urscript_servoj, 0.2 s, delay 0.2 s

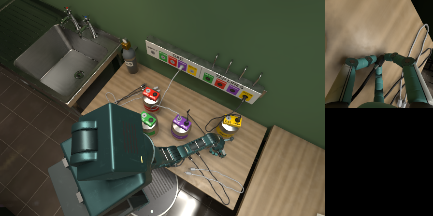R joints 7 17 60 -2 -42 132, 521 -126 19, 3 -51 -86, -85 -47 25, 21, tips 0 -16 152, 20 12 153, -15 9 152. Torso joints 772. Base. Camera 105 -143 1293, 20 35 -91, 84 -54 -2
servoj([0.1135, 0.2927, 1.0438, -0.0302, -0.7312, 2.3123])
rq_move(219)
set_thumb([0.000, -0.016, 0.152])
set_index([0.020, 0.012, 0.153])
set_middle([-0.015, 0.009, 0.152])
set_torso([0.772])
set_base([0.000, 0.000, 0.0000])

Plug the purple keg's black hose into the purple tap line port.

servoj([0.0195, 0.3086, 0.9377, -0.3501, -0.6559, 2.5598])
rq_move(253)
set_thumb([0.000, -0.007, 0.148])
set_index([0.005, 0.003, 0.146])
set_middle([0.000, 0.001, 0.145])
